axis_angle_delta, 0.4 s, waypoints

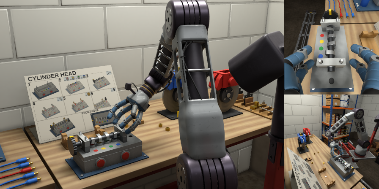R 515 -423 136, 69 32 -65, 43 -91 0, 83, tips 18 -50 146, 18 49 146, -18 50 147, -18 -50 147. Base. Camera 550 650 591, -11 -95 -30, -99 12 -1

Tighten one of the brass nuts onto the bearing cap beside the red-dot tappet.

position: -1.7 -8.5 2.4; rotation: -0.48 0.82 0.32 26.7; gripper: 5.6; thumb: 0.0 1.3 0.0; index: 0.0 -1.5 0.0; middle: 0.0 -1.4 0.0; ring: 0.0 1.4 0.0
